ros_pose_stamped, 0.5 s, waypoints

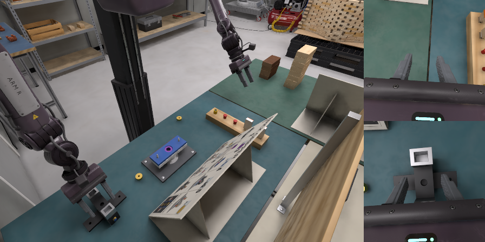R 255 -542 847, 44 -6 -90, -14 -99 0, 62. L 454 238 937, 63 -13 -77, -20 -98 0, 46. Base. Camera 620 -633 1455, -39 61 -68, 85 53 -2
right_pose: {position: {x: 0.2548, y: -0.5420, z: 0.8466}, orientation: {x: 0.972, y: -0.067, z: 0.225, w: 0.013}}
right_gripper: {position: 0.0624}
left_pose: {position: {x: 0.4538, y: 0.2376, z: 0.9366}, orientation: {x: 0.935, y: -0.096, z: 0.340, w: 0.037}}
left_gripper: {position: 0.0458}
base: {forward: 0.0000, left: 0.0000, turn_left: 0.000}

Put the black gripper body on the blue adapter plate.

right_pose: {position: {x: 0.2594, y: -0.5420, z: 0.8374}, orientation: {x: 0.972, y: -0.067, z: 0.225, w: 0.013}}
right_gripper: {position: 0.0225}
left_pose: {position: {x: 0.4538, y: 0.2376, z: 0.9364}, orientation: {x: 0.935, y: -0.096, z: 0.340, w: 0.037}}
base: {forward: -0.0001, left: 0.0002, turn_left: 0.000}
